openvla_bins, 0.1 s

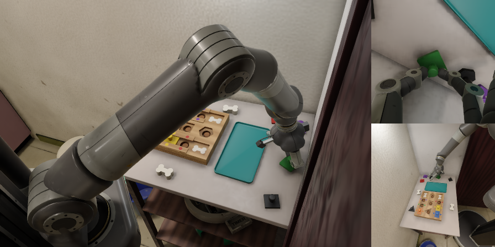R 360 114 1033, 32 62 72, -18 -70 69, 16, tips 0 -21 176, 30 120 161, 0 18 178, -30 122 159. Base. Camera 914, -12 -68 -72

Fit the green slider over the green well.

120 118 125 129 133 133 1 128 128 128 128 126 130 128 128 128 128 126 129 128 128 128
